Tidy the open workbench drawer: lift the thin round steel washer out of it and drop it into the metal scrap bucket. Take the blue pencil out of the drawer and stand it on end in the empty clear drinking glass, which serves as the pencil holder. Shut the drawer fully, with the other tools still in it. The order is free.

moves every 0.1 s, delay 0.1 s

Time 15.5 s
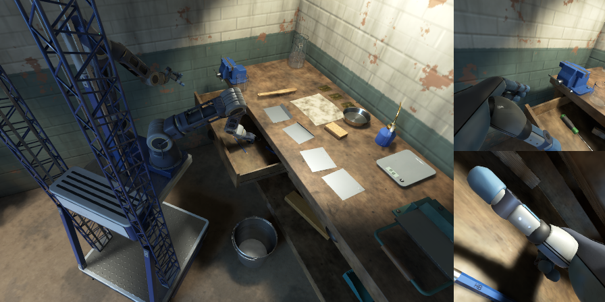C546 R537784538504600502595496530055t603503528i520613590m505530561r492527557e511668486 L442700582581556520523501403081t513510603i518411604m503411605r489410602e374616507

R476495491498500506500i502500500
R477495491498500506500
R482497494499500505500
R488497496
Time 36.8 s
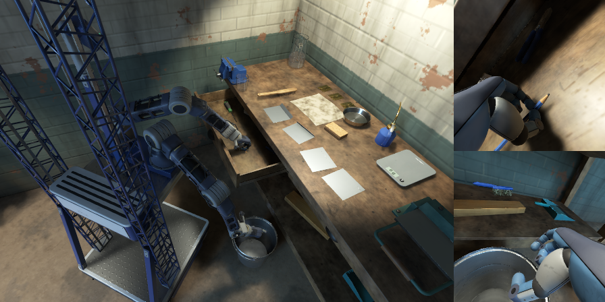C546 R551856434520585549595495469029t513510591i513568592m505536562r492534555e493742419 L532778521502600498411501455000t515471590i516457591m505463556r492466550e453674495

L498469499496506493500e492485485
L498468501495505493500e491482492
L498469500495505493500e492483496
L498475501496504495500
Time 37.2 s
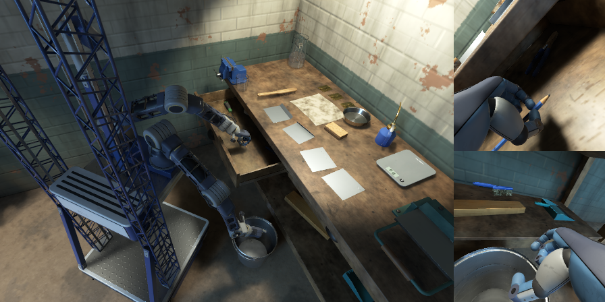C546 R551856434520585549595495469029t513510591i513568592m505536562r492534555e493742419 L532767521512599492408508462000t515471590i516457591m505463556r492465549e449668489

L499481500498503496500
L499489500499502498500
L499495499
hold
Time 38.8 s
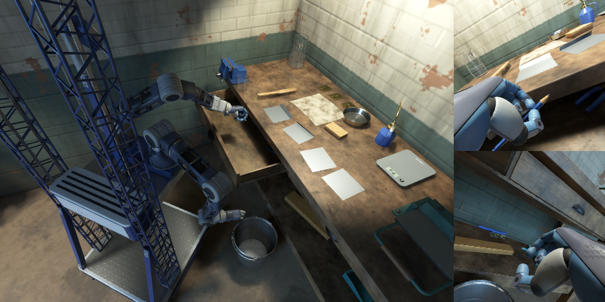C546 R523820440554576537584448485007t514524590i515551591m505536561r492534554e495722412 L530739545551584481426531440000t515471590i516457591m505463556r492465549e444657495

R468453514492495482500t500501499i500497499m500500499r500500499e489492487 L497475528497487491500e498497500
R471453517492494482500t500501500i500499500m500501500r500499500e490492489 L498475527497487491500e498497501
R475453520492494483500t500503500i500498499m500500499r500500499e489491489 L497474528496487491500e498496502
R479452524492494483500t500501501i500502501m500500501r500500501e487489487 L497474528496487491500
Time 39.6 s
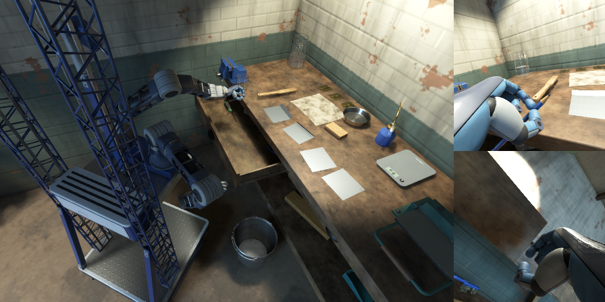C546 R505780456580552531550415512005t515527591i515551592m505536562r492534556e486712402 L529717570576565497464538415000t515471590i516457591m505463556r492465549e442654497

R532493517 L498472528495487491500
R541498515 L497471529495488491500
R546499516500500500500 L498471529495488491500
R554501520 L499471530495487491500
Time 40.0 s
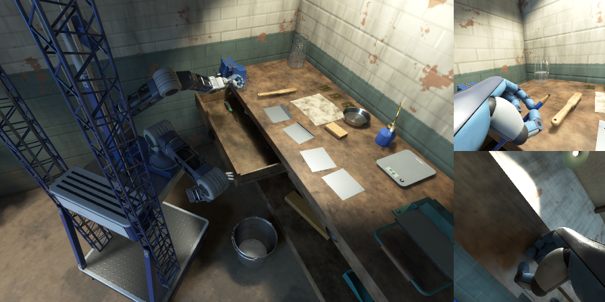C546 R516774464583546531544411516003t515527591i516548589m505536563r492534556e493708408 L529705582583556508485534407000t515471590i516457592m505463556r492465549e441653499

R555501520i498506503 L499472531494487491500
R555500520i498506503 L499472531494488491500
R555500519 L499473532494488491500
R555500519i498507503 L499474532494489491500
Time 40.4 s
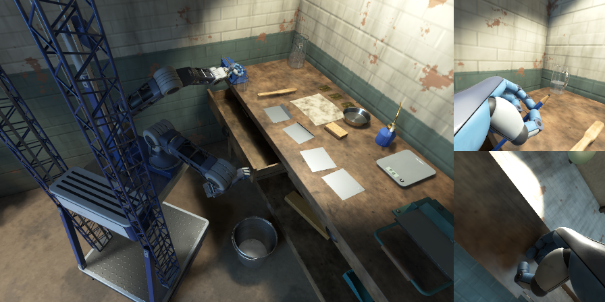C546 R538775473583546531543411516003t515527591i515549590m505536563r492534556e500704416 L529693596587545519507527404000t515471590i516457592m505463556r492465549e442654503

R555500519 L499475533494489490500
R555500519i498507504 L499477534493489490500
R554499519i498507504e513502521 L499480534493490490500
R552499518i498507504e512503520 L498482532494491490500
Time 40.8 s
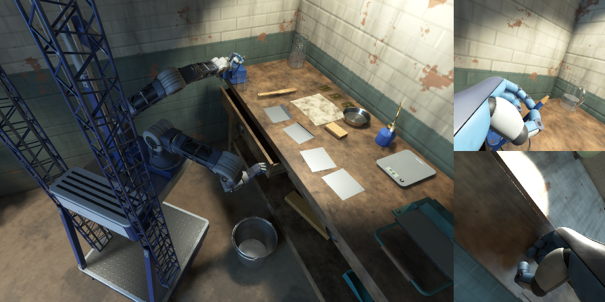C546 R560775481583546531543411516004t515527591i515550591m505536563r492534556e507703426 L529683611589536530526515405000t515471590i516457592m505463556r492465549e444658509

R548499516i498507503e511505519 L499485529494491491500
R538499513 L499489523495493493500
R527499509i498508502 L499495516496496495500
R520498506 L498495508498498497500
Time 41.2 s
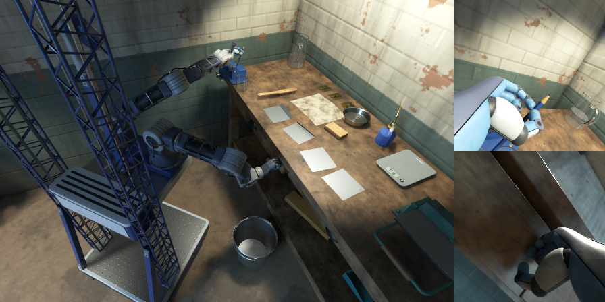C546 R577775488583546531543411516005t515527591i515551593m505536563r492534556e511706433 L529677623589528537538503407000t515471590i516457592m505463556r492465549e448665517

R516498504
R511498502
hold
hold
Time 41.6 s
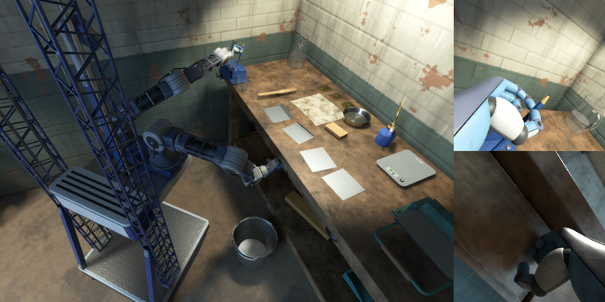C546 R584775490583546532543411516004t515527591i515549590m505536563r492534556e512706436 L528676626589526539540500408000t515471590i516457592m505463556r492465549e448666519

R494498496500500501500t499495500i497516503 L500502498502502497500
R481496490500500500500t499485501i496530500 L501506496504503494500
R468496483t498485500 L502508495505504493500
R461496480t498490500i499506498 L502509494506505492500
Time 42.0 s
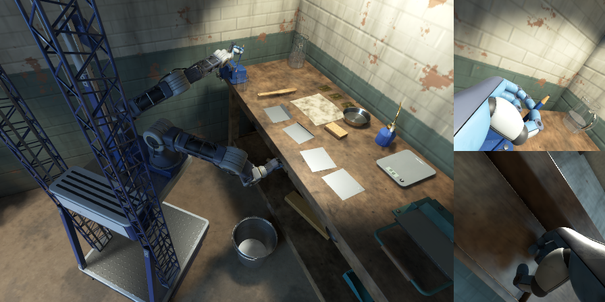C546 R582774489583545532543411516012t514524591i514560593m505536563r492534556e511705434 L529677626590523538539500408000t515471590i516457592m505463556r492465549e448666519

R460495480t500496499i501494500 L503509494506506491500e502507499
R462495482 L504510494506506491500e504511500
R470496486 L504515494505505492500e505513500
R479497491i500498500 L502518494505504493500
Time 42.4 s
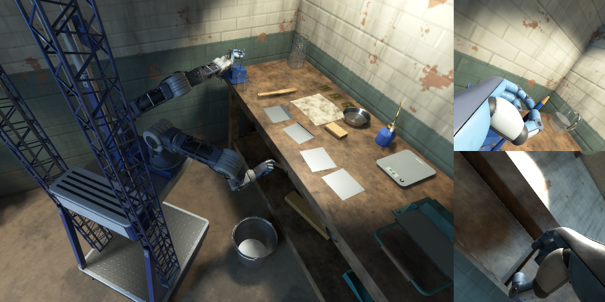C546 R566773481583546531543411516030t513511591i513571591m505536563r492534556e507701426 L531680624594509532532504405000t515471590i516457592m505463556r492465549e449669518

R489499495 L502524494504503495500
Rt499500500 L502527494502502497500
L501528495
L500526495
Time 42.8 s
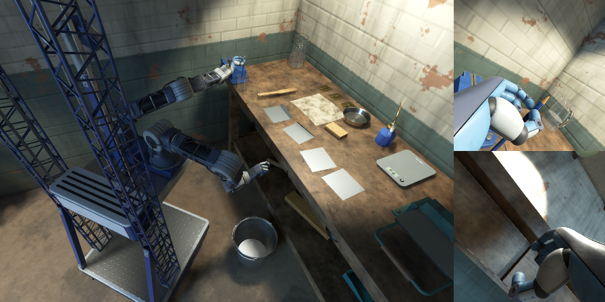C546 R559772477583546531543411516029t513511591i513568592m505536563r492534556e505701423 L533691621596498527527507404000t515471590i516457592m505463556r492465549e452676518

L500524495e506518495
L501521495
L501515495
L500510495
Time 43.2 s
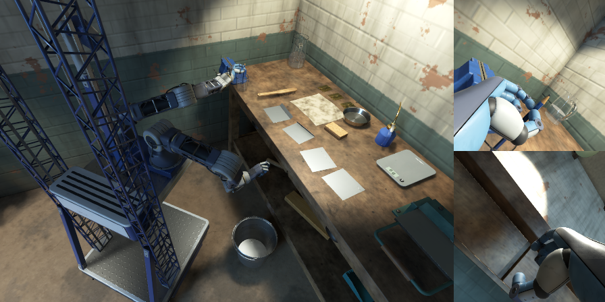C546 R559772478583546532543411516029t513511591i513568592m505536563r492534556e505701423 L533701619596498527527507404000t515471590i516457592m505463556r492465549e454683516

L499505496
hold
hold
hold
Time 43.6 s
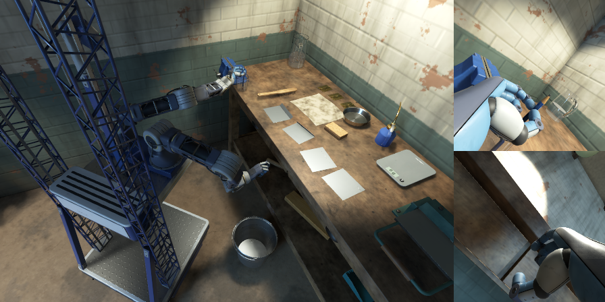C546 R559772478583546532543411516029t513511591i513568592m505536563r492534556e505701423 L534705618596498527527507404000t515471590i516457592m505463556r492465549e455685515

L499499500
hold
R498499499
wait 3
Lt500499500i500502499
Lt499500500i500501500
Lt500502500i500498500
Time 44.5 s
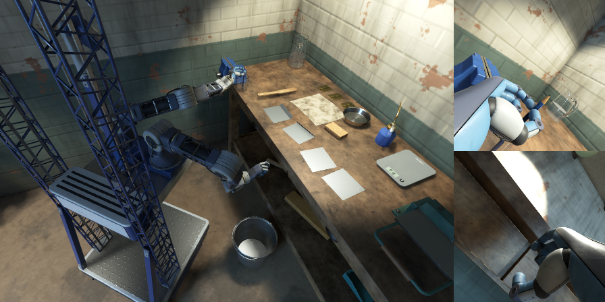C546 R559772477583546532543411516029t513511591i513568592m505536563r492534556e505701423 L534705618596498527527507404000t515471590i516457592m505463556r492465549e455685515

Lt500505500i500495500
Lt500510500i499486500m500500502r500500502
Lt499510501i498483500m500500504r500501504
Li498488500m500500505r500501504
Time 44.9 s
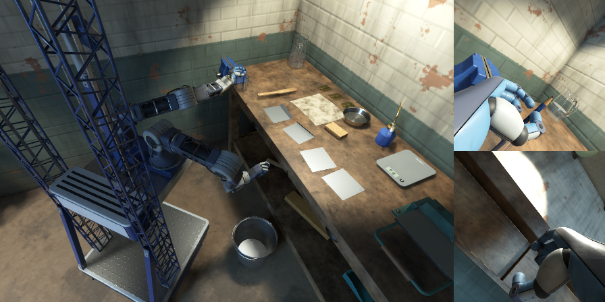C546 R559772477583546532543411516029t513511591i513568592m505536563r492534556e505701423 L534705618596498527527507404007t515477590i516451592m505463556r492465549e455685515

Lt499503500m500500504r500501504
hold
Lm500500502
Lr500500501
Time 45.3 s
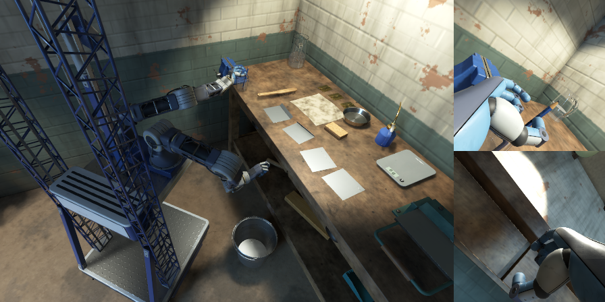C546 R559772477583546532543411516029t513511591i513568592m505536563r492534556e505701423 L534705618596498527527507404020t514483591i514439592m505463561r492466554e455685515

hold
L494497498
L486493496
L478489494
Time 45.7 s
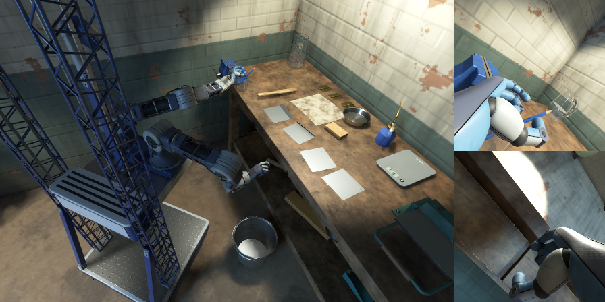C546 R559772477583546532543411516029t513511591i513568592m505536563r492534556e505701423 L533705618596498527527507404020t514483591i514439592m505463562r492466555e455684515

L472486493
L468484491e492473487
L466483490
L464483490
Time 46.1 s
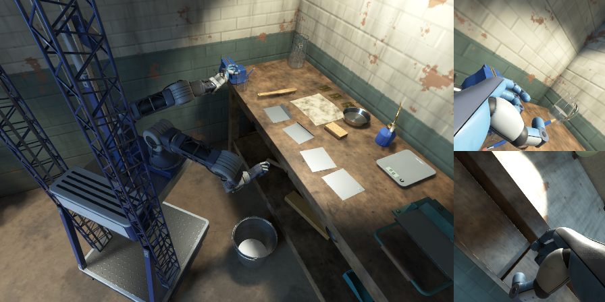C546 R559772477583546532543411516029t513511591i513568592m505536563r492534556e505701423 L524700615596498527527507404020t514483591i514439592m505463563r492466555e452673510

L464483491
L469485491
L477488493
L486492496
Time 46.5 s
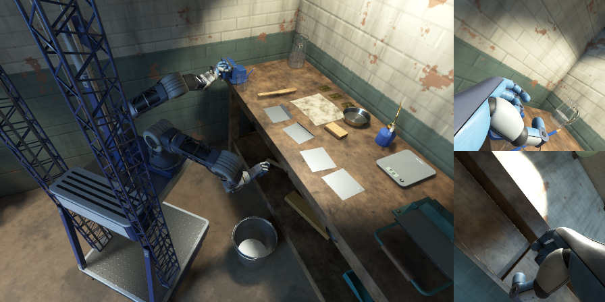C546 R559772477583546532543411516029t513511591i513568592m505536563r492534556e505701423 L508693611596498527527507404020t514483591i514439592m505463563r492466555e446661506

L493496498
Le502503498
hold
hold
